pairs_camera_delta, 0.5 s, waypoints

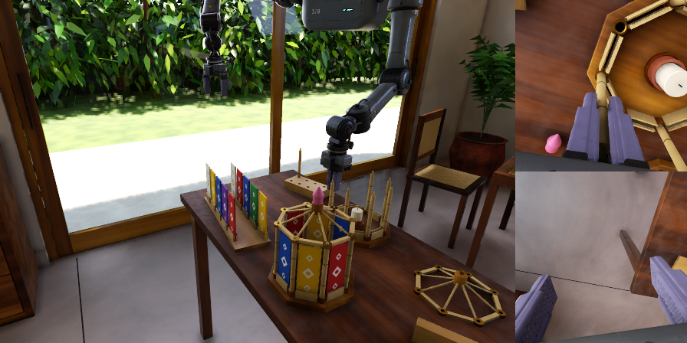R -190 -358 1466, -1 93 38, 79 23 -56, 94. L 261 52 1120, -1 93 37, 60 31 -74, 11. Base. Camera 600, 1 -93 -38

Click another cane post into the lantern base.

R: position x=+0 y=-1 z=+0 | L: position x=+1 y=-2 z=-1 rotation rx=+0.0 ry=-0.1 rz=+0.1 grip=+14 | base forward=+0 left=+0 turn_left=+0.0
